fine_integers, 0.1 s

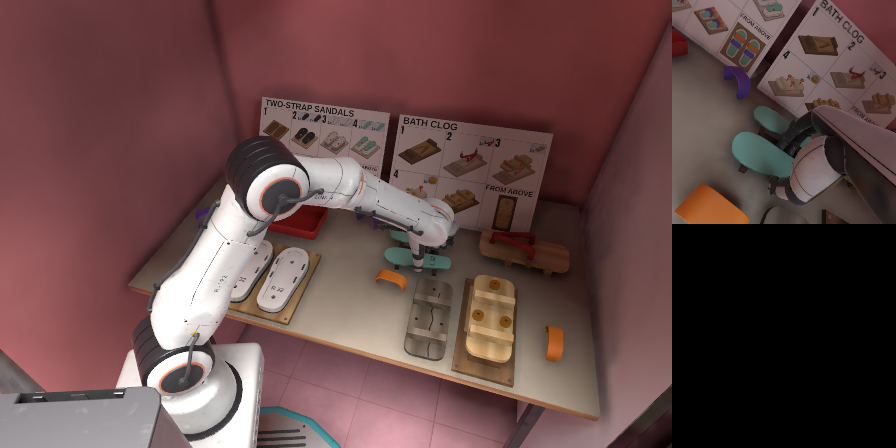R 446 -518 25, 1 0 -100, 93 -36 1, 48, tips 21 31 177, 34 100 179, 9 101 178, -14 57 87, -30 58 78. Base. Camera -343 -293 902, 73 0 -68, -3 -100 -4
44632,-51793,2503,25864,17715,73,4845,2114,3071,17667,3353,10041,17863,917,10052,17797,-1386,5710,8697,-2981,5752,7812,0,0,0

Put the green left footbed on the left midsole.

44631,-51796,2498,25843,17745,73,3396,2215,4205,17466,3295,9395,17741,905,9565,17688,-1386,5810,8297,-2981,5852,7512,-7,-7,-3
